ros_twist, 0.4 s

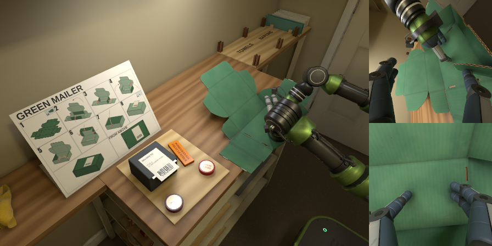R 567 -23 22, 35 -3 -94, 2 -100 4, 76, tips 0 -47 146, 12 46 147, -12 47 147. L 536 93 126, 48 -78 -41, -44 19 -88, 126, tips 0 75 146, 12 -74 147, -12 -74 146. Base. Camera 317 808 720, 49 -54 -68, -74 -68 1

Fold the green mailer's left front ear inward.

right_twist: {linear: {x: 0.000, y: 0.000, z: 0.000}, angular: {x: 0.00, y: 0.00, z: 0.00}}
right_gripper: {position: 0.080}
right_thumb: {thumb_x: 0.000, thumb_y: -0.004, thumb_z: -0.002}
right_index: {index_x: 0.000, index_y: 0.000, index_z: 0.000}
right_middle: {middle_x: 0.000, middle_y: 0.000, middle_z: 0.000}
left_twist: {linear: {x: -0.054, y: -0.052, z: -0.009}, angular: {x: -0.15, y: -0.26, z: -0.65}}
left_gripper: {position: 0.126}
left_thumb: {thumb_x: 0.000, thumb_y: 0.000, thumb_z: 0.000}
left_index: {index_x: 0.000, index_y: 0.000, index_z: 0.000}
left_middle: {middle_x: 0.000, middle_y: 0.000, middle_z: 0.000}
cmd_vel: {linear: {x: 0.000, y: 0.000}, angular: {z: 0.000}}
